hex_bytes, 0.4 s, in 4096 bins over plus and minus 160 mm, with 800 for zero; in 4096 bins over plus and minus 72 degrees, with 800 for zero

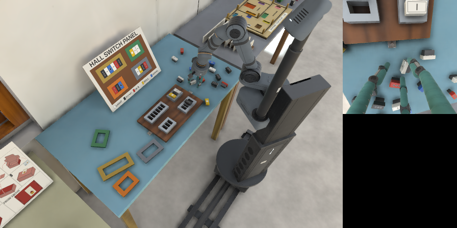R 172 1233 1118, -9 98 17, -100 -9 -1, 61. Base. Camera 2219, 1 82 57, 100 -1 0

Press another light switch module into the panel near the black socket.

81A7EC8BC7FF80E800AFB800800800
